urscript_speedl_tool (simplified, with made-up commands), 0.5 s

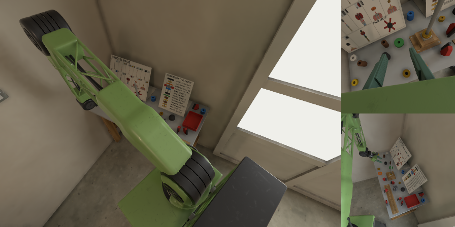R -408 890 784, 45 67 59, 79 1 -62, 55. Base. Camera 1066, 0 80 60, 100 0 0

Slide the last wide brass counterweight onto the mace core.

speedl(in_tool([-0.147, 0.016, 0.053, -0.82, 0.00, 0.74]), a=5)
rq_move(120)
set_base([0.000, 0.000, 0.000])
